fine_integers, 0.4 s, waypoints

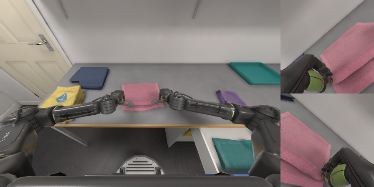R 497 -144 840, 23 2 -97, 97 7 23, 0, tips 15 37 124, 21 50 126, 4 50 126, -12 47 122, -27 49 109. L 479 119 842, 23 -2 -97, -97 6 -23, 0, tips 16 -41 124, 22 -55 127, 6 -41 121, -13 -47 122, -28 -48 109. Base. Head 0 49. Camera 101 0 1353, 66 0 -75, 0 -100 0
49658,-14357,83975,20291,21794,2614,0,1514,3732,12394,2125,5041,12569,355,5017,12576,-1245,4706,12180,-2743,4888,10926,47942,11933,84211,-20331,21674,-2598,0,1560,-4089,12371,2179,-5470,12663,579,-4140,12073,-1266,-4736,12184,-2793,-4850,10917,0,0,0,-5,8494

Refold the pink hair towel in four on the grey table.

49706,-14364,84226,20222,21713,2737,0,2014,7335,10493,1866,3018,11510,505,4117,11976,-1295,5103,12231,-2895,5285,11026,48067,11941,84453,-20267,21583,-2709,0,2011,-7442,10470,1929,-3323,11614,468,-4285,12074,-1316,-5183,12285,-2893,-5300,11017,11,-1,1,7,8494
